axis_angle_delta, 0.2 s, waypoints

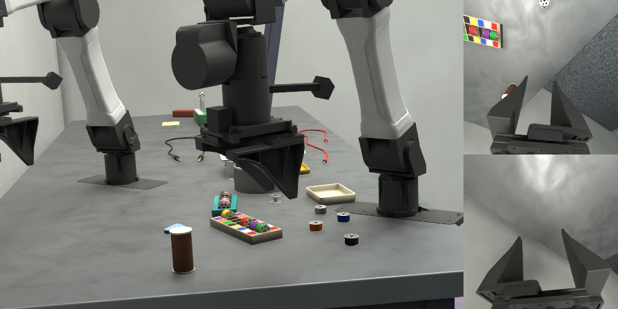R 388 -220 921, 0 0 -100, -2 100 0, 75. L 365 270 911, -3 -2 -100, 41 91 -3, 48. Camera 1172 770 1137, -80 -57 -19, -57 82 -6

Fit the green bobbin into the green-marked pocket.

left position: -2.5 -1.7 0.0; rotation: -0.02 -0.03 -1.00 15.9; gripper: 4.0
